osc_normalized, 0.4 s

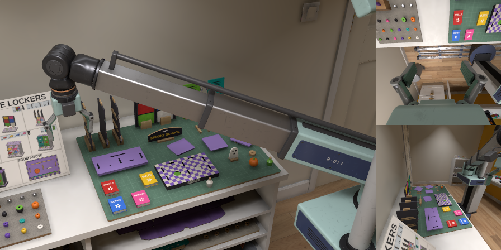R 484 774 326, 0 0 -100, 0 -100 0, 96. Base. Camera -617 901 1095, 75 -33 -57, -39 -92 1

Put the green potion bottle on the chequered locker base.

[0.000, 0.000, 0.000, 0.000, 0.000, 0.000, -1.00, 0.000, -0.060, 0.000]
